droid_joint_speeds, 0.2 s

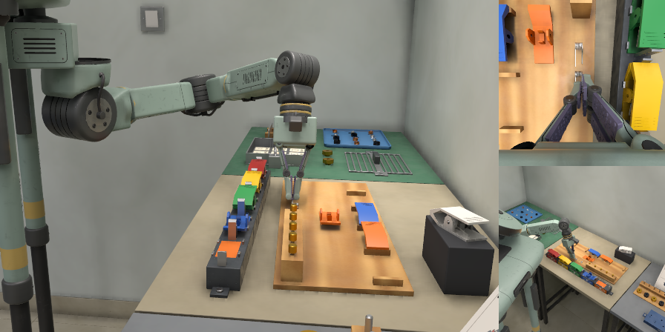R joints -44 90 76 115 73 89 36, 628 -167 35, -10 -29 -95, -95 32 0, 1. Torso joints 579. Base. Camera 287 -1147 350, 24 94 -25, 97 -25 1

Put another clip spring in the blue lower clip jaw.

[0.05, 0.12, -0.15, -0.06, -0.15, 0.08, -0.05, 1.00, 0.000, 0.000, 0.000, 0.00]
